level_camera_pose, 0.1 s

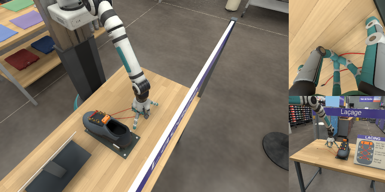R -15 837 508, 0 100 0, -77 0 64, 1, tips 0 -8 134, 102 -33 138, 6 6 134, -6 8 135, -105 -34 137. Base. Camera 849, 0 80 61, 100 0 0
R496709377500600500423500564001t500500500i500500500m500500500r500500500l500500500 B500500500

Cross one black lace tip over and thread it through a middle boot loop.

R497703377500600500423500564000t500505497i497501502m496496497r505495496l499500500
